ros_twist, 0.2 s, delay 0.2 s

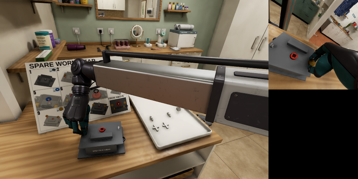R 319 675 907, 0 0 -100, -100 -1 0, 18, tips 15 29 122, 24 62 123, 6 63 123, -9 31 77, -18 32 69. Base. Camera -37 476 1297, 87 3 -50, 6 -100 4

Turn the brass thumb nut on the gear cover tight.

twist: {linear: {x: -0.002, y: -0.001, z: -0.001}, angular: {x: 0.02, y: 0.00, z: -2.00}}
gripper: {position: 0.002}
thumb: {thumb_x: 0.002, thumb_y: 0.025, thumb_z: -0.008}
index: {index_x: -0.001, index_y: -0.012, index_z: -0.003}
middle: {middle_x: 0.000, middle_y: -0.005, middle_z: -0.002}
ring: {ring_x: 0.000, ring_y: -0.002, ring_z: -0.007}
little: {little_x: 0.001, little_y: -0.001, little_z: -0.014}
cmd_vel: {linear: {x: 0.000, y: 0.000}, angular: {z: 0.00}}
